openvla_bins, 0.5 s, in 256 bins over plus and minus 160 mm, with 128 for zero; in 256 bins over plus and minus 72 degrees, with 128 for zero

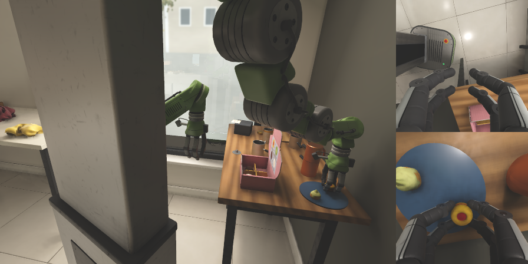R 541 223 826, -2 93 36, 36 -33 87, 20, tips 18 -19 147, 18 17 146, -18 17 146, -18 -17 146. L -10 91 832, -2 94 35, 42 -31 85, 23, tips 18 20 146, 18 -20 146, -18 -20 147, -18 20 147. Base. Camera 1308, 3 -93 -35

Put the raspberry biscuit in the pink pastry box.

129 98 117 128 128 128 10 128 128 128 128 128 128 128 128 128 128 128 128 128 128 128 128 128 128 47 128 128 128 128 128 128 128 128 128 128 128 128 128 128 128
